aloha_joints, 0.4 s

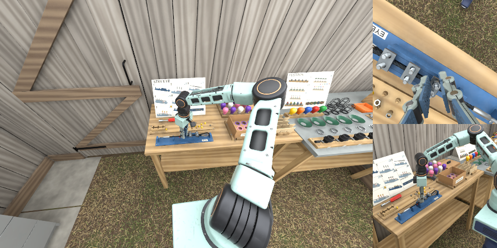R joints 38 67 71 105 -72 66 13, 511 81 81, 1 0 -100, -73 69 -1, 18. Torso joints 438. Base. Camera 0 126 725, 68 -8 -73, -12 -99 0
[0.667, 1.178, 1.231, 1.839, -1.261, 1.155, 0.227, 0.13, 0.438, 0.000, 0.000, 0.000]

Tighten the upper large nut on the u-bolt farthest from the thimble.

[0.663, 1.170, 1.221, 1.840, -1.253, 1.143, 0.335, 0.06, 0.439, 0.000, 0.000, 0.000]
